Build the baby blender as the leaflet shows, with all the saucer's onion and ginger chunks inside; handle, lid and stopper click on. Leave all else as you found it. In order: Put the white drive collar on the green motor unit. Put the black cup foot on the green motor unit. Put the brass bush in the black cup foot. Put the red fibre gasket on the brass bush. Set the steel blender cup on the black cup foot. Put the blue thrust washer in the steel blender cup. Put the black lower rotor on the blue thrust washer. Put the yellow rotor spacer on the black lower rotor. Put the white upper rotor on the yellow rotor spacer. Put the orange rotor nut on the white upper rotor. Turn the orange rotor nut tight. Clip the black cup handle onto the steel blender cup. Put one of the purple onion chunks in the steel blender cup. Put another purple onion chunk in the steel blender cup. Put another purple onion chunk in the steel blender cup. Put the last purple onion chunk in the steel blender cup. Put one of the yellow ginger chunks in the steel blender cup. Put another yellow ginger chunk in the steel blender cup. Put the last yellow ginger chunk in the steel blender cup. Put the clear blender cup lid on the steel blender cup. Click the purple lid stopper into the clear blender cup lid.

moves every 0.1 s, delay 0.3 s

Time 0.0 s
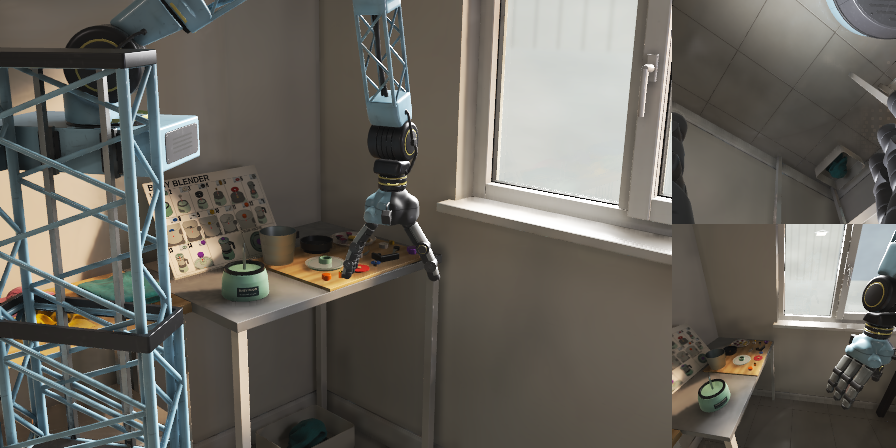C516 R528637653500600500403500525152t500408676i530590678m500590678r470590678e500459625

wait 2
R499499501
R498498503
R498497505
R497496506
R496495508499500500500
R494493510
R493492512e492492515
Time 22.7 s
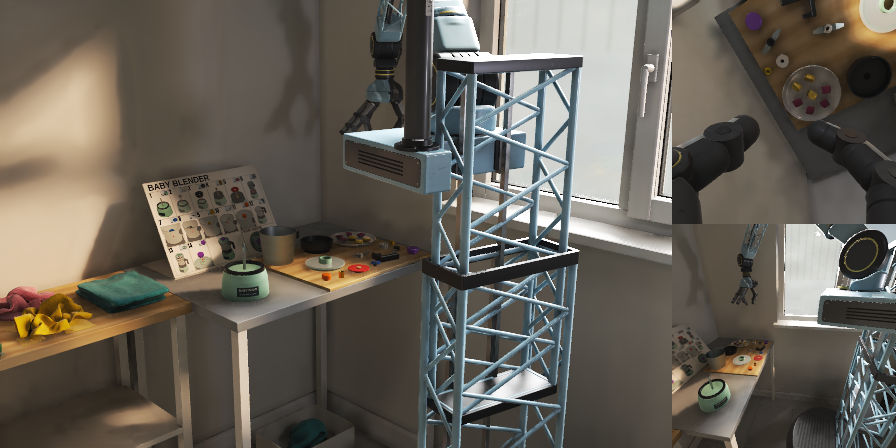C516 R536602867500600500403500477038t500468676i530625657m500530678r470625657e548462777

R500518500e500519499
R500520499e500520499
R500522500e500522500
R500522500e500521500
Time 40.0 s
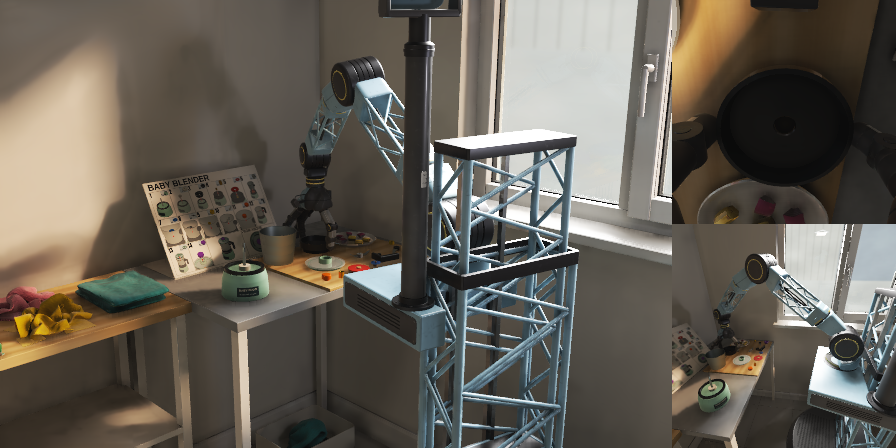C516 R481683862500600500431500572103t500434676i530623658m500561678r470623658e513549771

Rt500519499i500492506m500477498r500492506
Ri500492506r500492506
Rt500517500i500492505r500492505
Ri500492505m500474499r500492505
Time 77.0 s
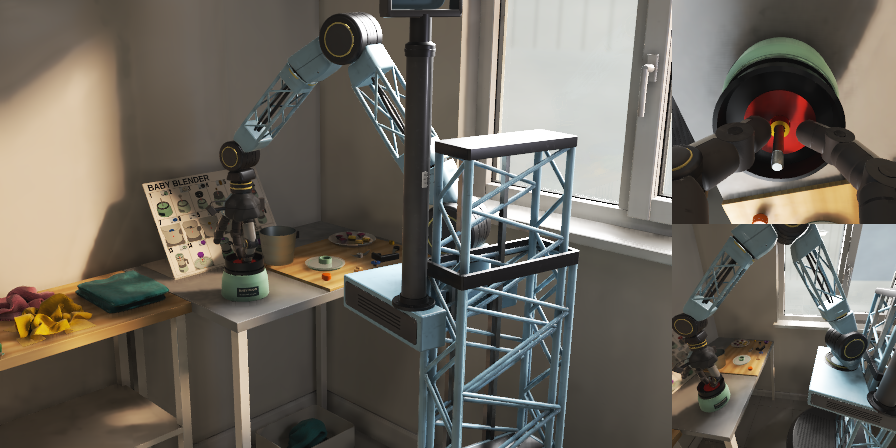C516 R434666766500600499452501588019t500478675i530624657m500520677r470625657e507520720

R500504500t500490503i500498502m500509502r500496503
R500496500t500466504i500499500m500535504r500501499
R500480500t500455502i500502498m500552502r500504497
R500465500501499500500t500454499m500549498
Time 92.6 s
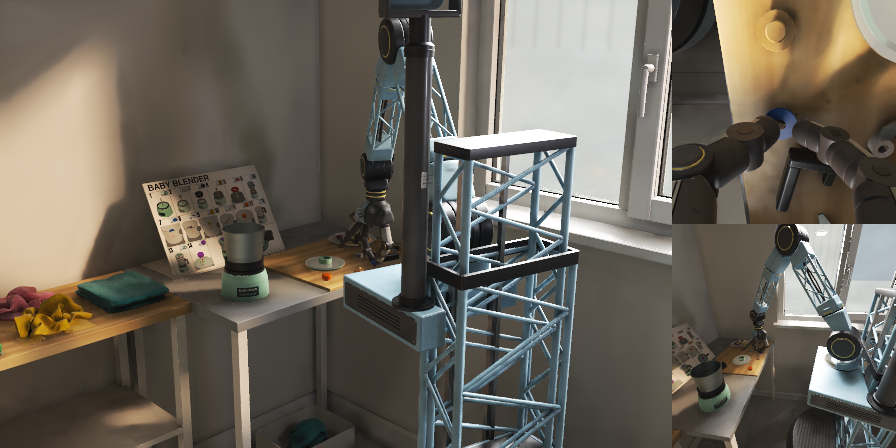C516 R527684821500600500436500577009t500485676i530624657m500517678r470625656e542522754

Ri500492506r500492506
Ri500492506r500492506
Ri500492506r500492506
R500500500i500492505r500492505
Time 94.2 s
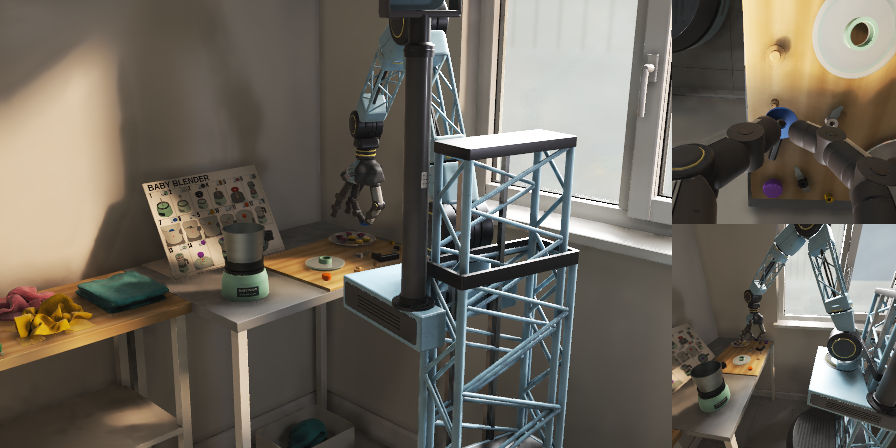C516 R514649814500600501429499570005t500485675i530601673m500514677r470602673e547509728

R443485467499495500500
R442487467499495501500
R442488467499495501500
R442490467500494500500
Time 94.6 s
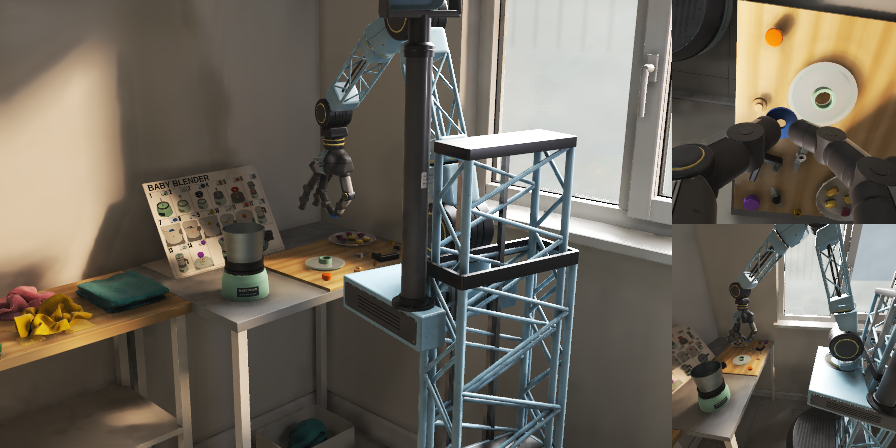C516 R487640798501600500423500563005t500485675i530601673m500514677r470600674e543507720

R442491467500494500500
R442492467500494501500
R442493466499493501500
R443497466499494500500
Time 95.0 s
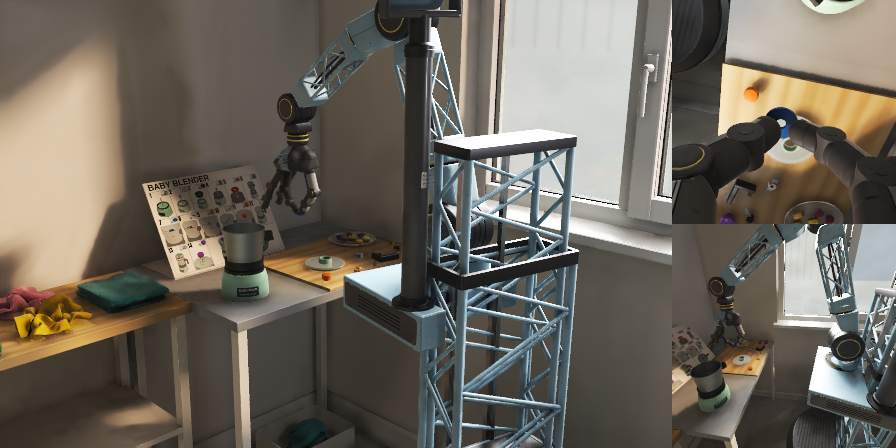C516 R462636783501600500418500557005t500485675i530601673m500514677r470600674e537507717

R448502470500496500500
R456506475500497501500
R472510484
R487512493500499501500
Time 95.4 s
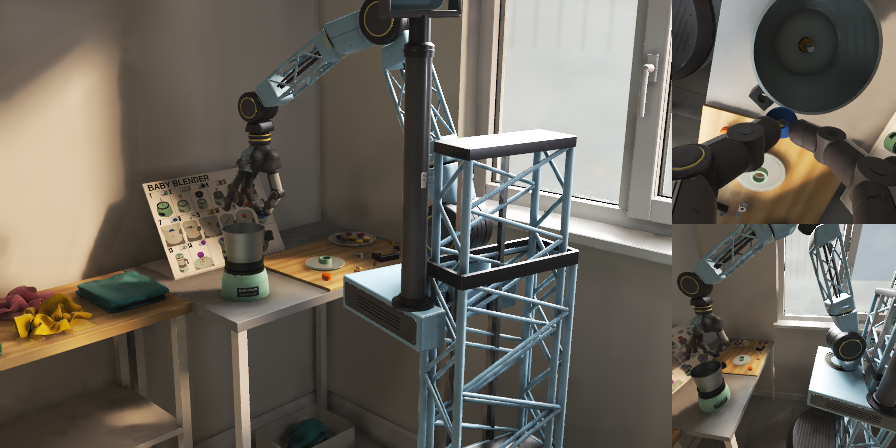C516 R442635771501600500414501551005t500485675i530601673m500514677r470600674e527510717

R496508498
R500503499
hold
hold
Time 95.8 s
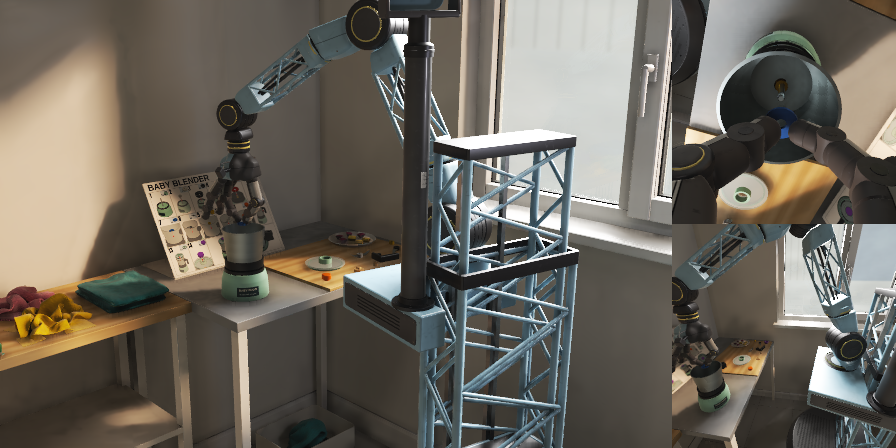C516 R434639766501600500413500549005t500485675i530601673m500514677r470600674e522512719

R501507500
R501516500
R501524500
R501525499e488505504
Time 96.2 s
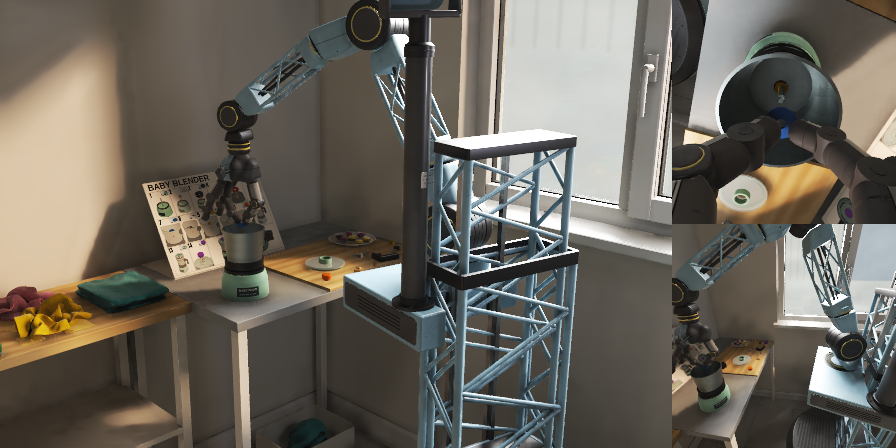C516 R434641766500600500413500549005t500485675i530601673m500514677r470600674e522513719

R500520499e490504502
R500512500
hold
R501500500
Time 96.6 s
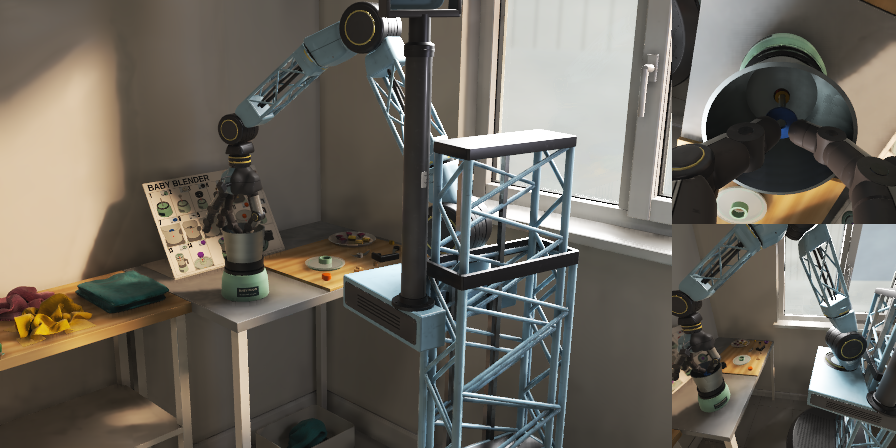C516 R434650766500600500413500549005t500485675i530601673m500514677r470600674e517515721

R500500500
hold
hold
R500501500
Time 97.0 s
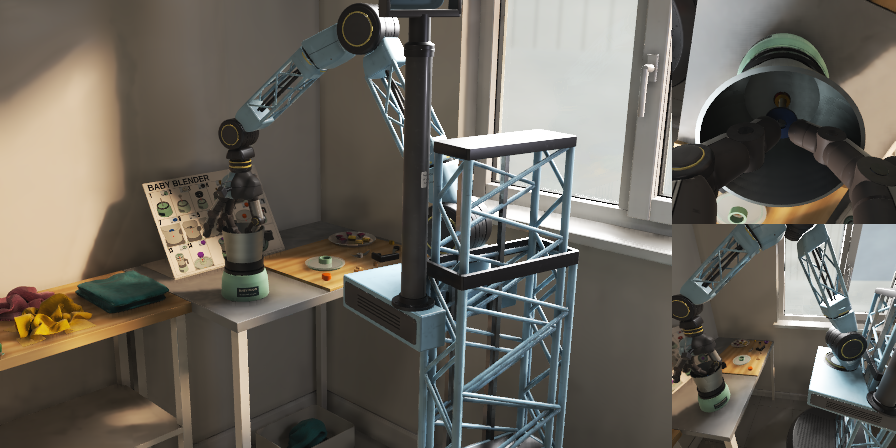C516 R434651766500600500413500549005t500485675i530601673m500514677r470600674e517515721

R500502500
R500503500
R500503500
hold
R500501500
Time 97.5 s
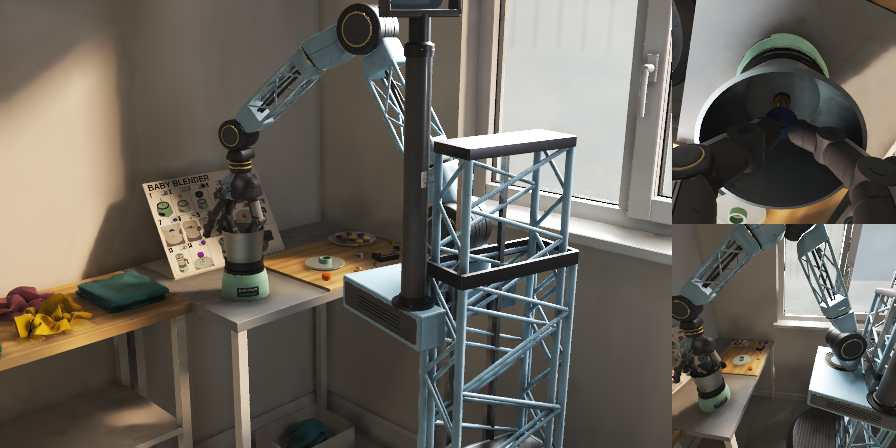C516 R434652766500600500413500549005t500485675i530601673m500514677r470600674e517515721

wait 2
Rt500502499i500502499m500496499r500502498
Rt500499500i500511494m500499500r500512493
R500499500t500497500i500519488m500502501r500519488
R500496500t500496501i500518487m500503501
R500496500i500513489m500504501r500515489
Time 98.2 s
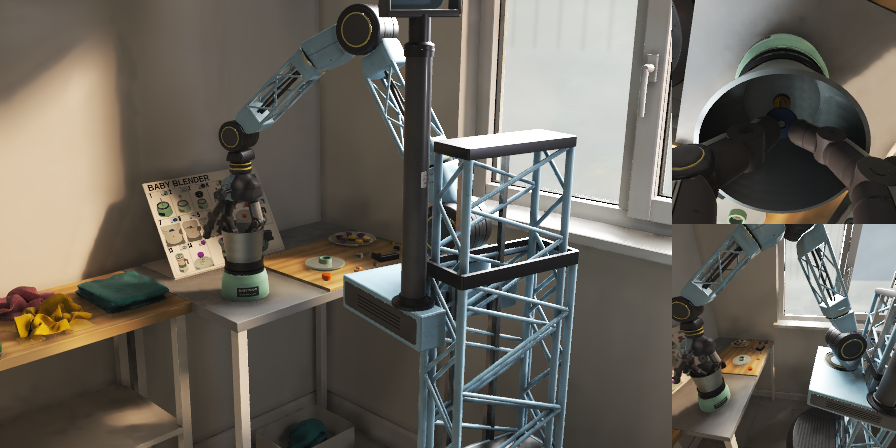C516 R434652766500600500413500549005t500485675i530604672m500514677r470603672e517515721

Ri500508493
hold
Rt500499500
R500499500
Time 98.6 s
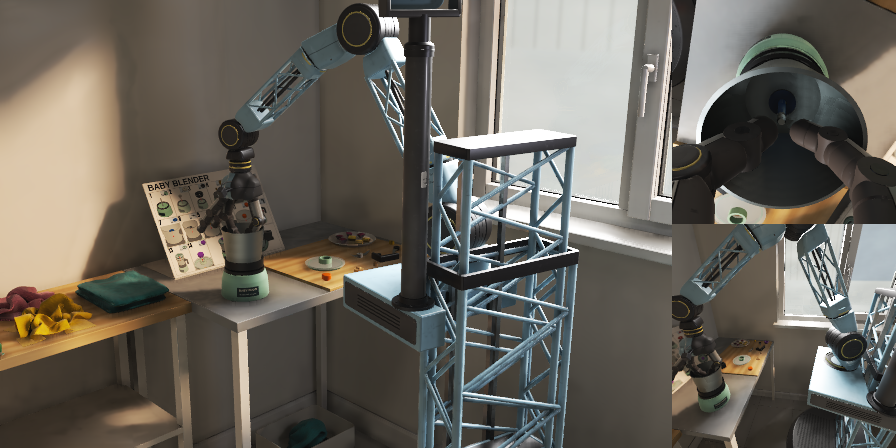C516 R434651766500600500413500549011t500482676i530621660m500516678r470621660e517515721

hold
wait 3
R500492500t500502499m500499499
R500483500t500505498i500497503m500494498r500498502
R500470500500499500500t500508497i500493506m500488496r500494505
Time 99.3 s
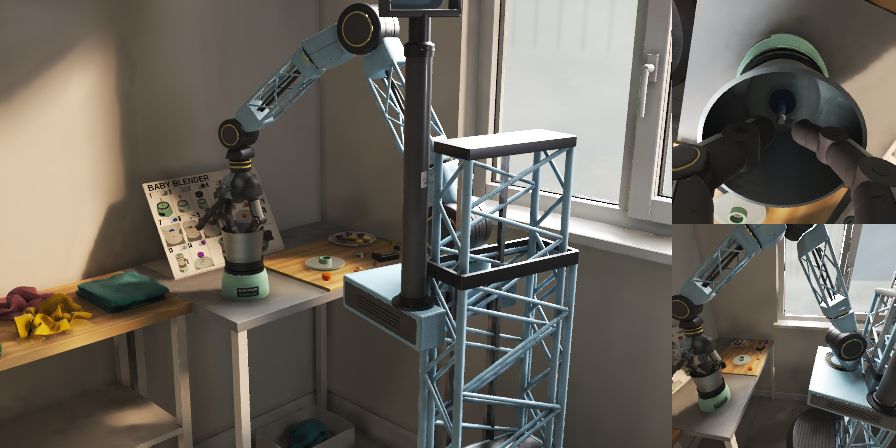C516 R434651766500600500413500549012t500481676i530625657m500517678r470624657e517515721

R500463500t500509497i500493506m500486495r500493506
R502465501500498500500t500498501i500502498m500503501r500502498
R505473504500496500500m500507503
R515486513499496499500m500507503
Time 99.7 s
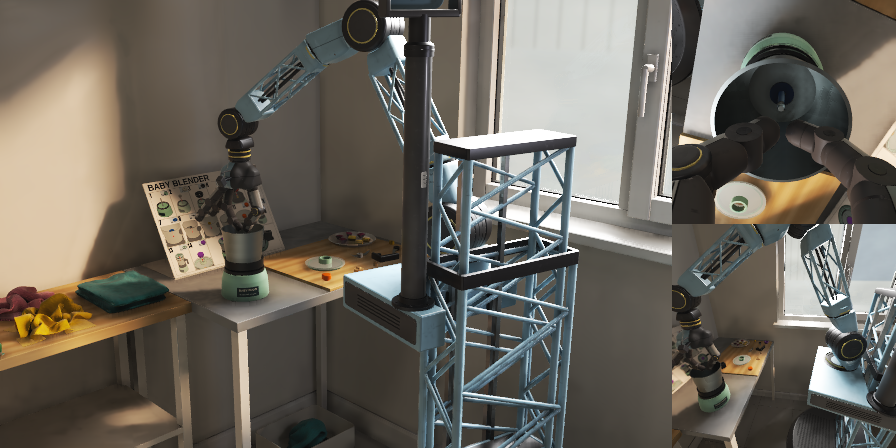C516 R434640766500600500412500548000t500487674i530619661m500508675r470620661e522512718

R527497523499497499500
R539508533500495500500i500501499
R547514538500491500500
R550517541500487500500
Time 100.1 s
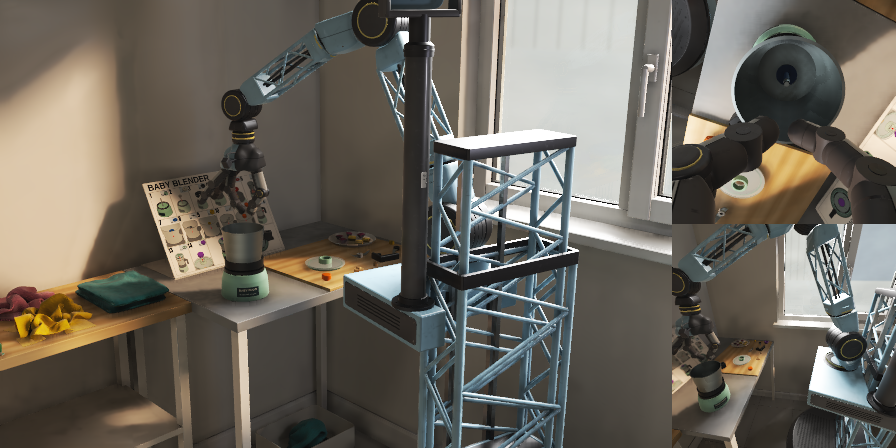C516 R440632771500600500410500544007t500483675i530624657m500514678r470624657e527510717

R550519541500486500500
R550520541500487500500
R550521541500488500500
R550522541500488499500
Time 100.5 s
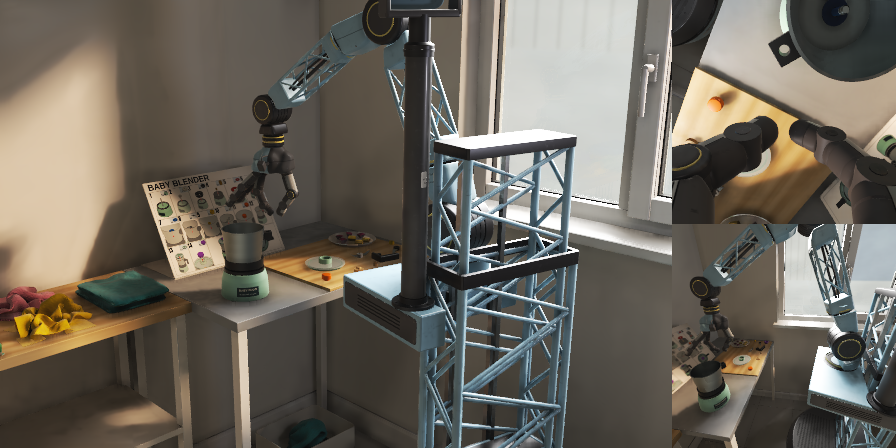C516 R463640790500600500403500525008t500483675i530624657m500514678r470625657e534509722

R550522541501489499500
R549522540501490500500
R549521540501490500500
R550522541500490500500
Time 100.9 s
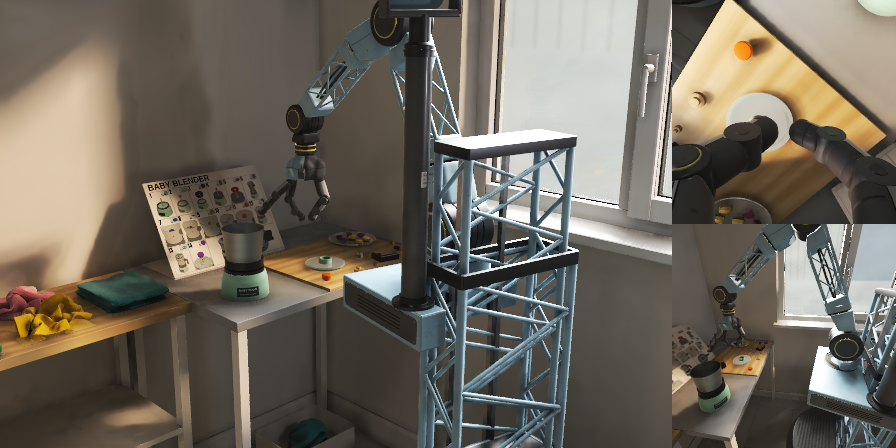C516 R484650808500600500400500509008t500483675i530624657m500514678r470625657e538511732

R550522541500490499500
R550522541501489499500
R549522540501488500500
R549523540500486500500
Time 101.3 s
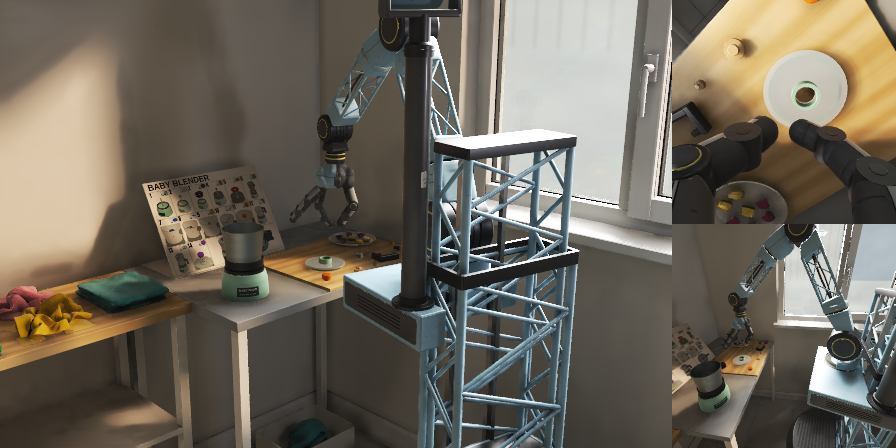C516 R505659826500600499400500493008t500483675i530624657m500514678r470625657e544516744

R549523541500484500500
R548523540501486500500
R548523539501490500500
R544522536501495500500
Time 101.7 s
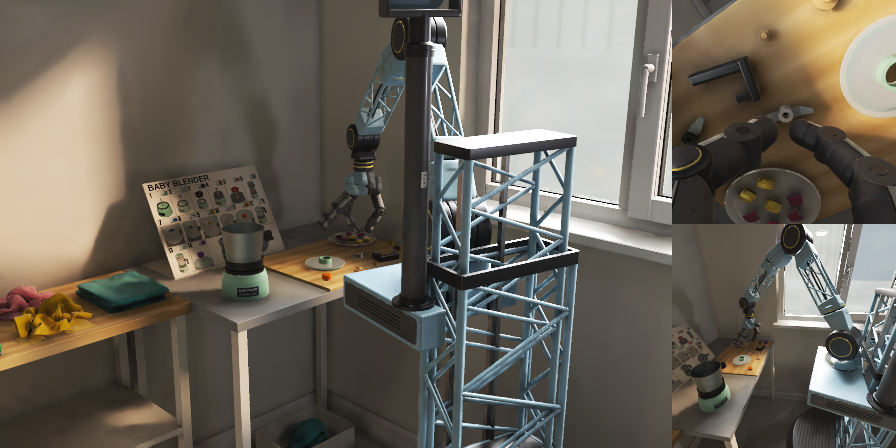C516 R523668841500600499403499475008t500483675i530624657m500514678r470625657e553523758

R537521531501498500500e512520523
R525516520501499499500e506514516
R513511511e504509510
R506504505e502503504
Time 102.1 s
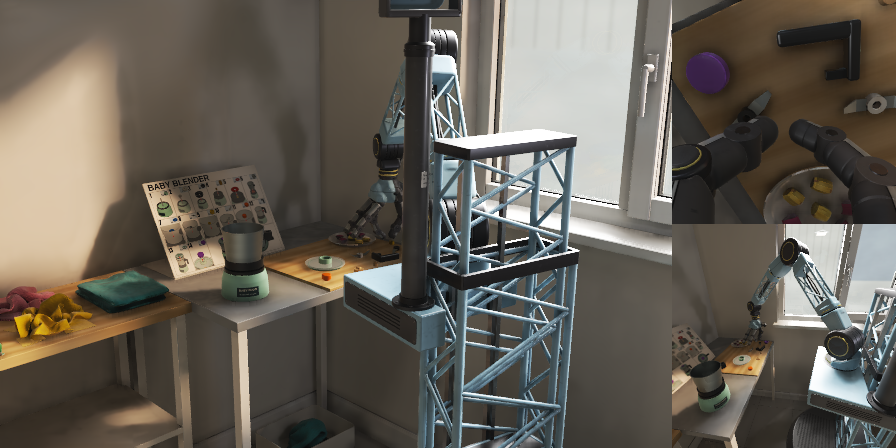C516 R542677856499600499406499465008t500483675i530624657m500514678r470625657e561533771

Re499501500
hold
hold
R499505500
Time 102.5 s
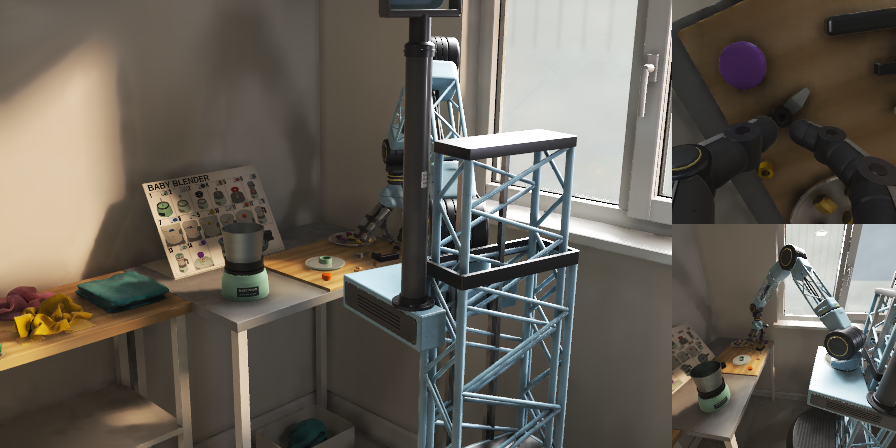C516 R546680859500600500406500465008t500483675i530624657m500514678r470625657e562535774

R499509500
R499510500
R500508500
hold
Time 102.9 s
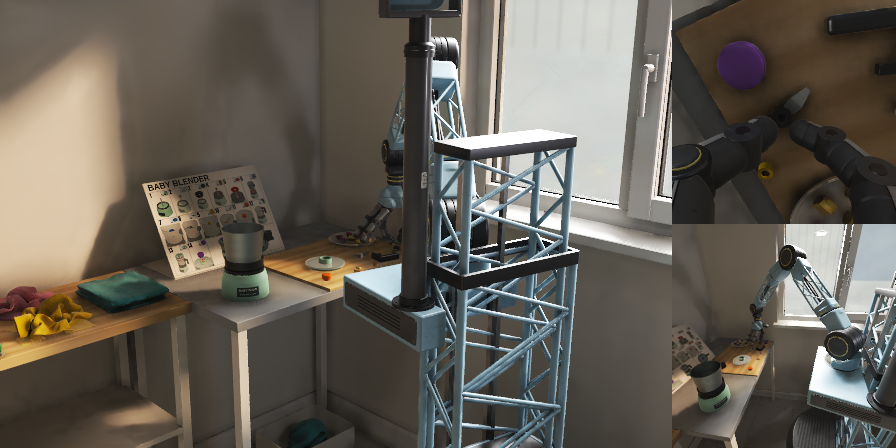C516 R546683859500600500406500465008t500483675i530624657m500514678r470625657e562536774

hold
Rt500501500m500499500
Rt500504500m500495500
hold
